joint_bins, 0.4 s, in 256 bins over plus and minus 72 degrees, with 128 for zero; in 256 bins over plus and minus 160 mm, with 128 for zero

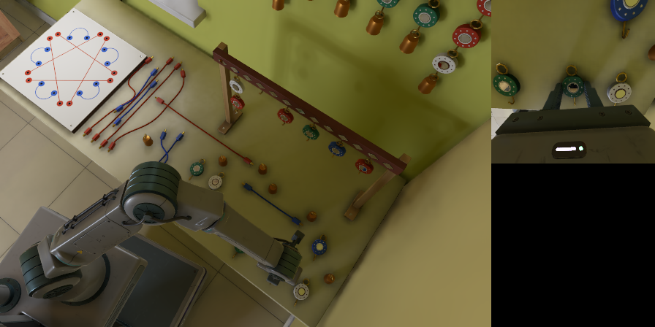R joints 38 48 -35 97 -144 -47 -88, 312 -480 12, 0 0 -100, -3 -100 0, 40. Torso joints 433. Base. Camera 188 -454 1131, 32 17 -93, 45 -90 -1

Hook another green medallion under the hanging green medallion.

127 126 127 128 127 126 129 85 128 128 128 128
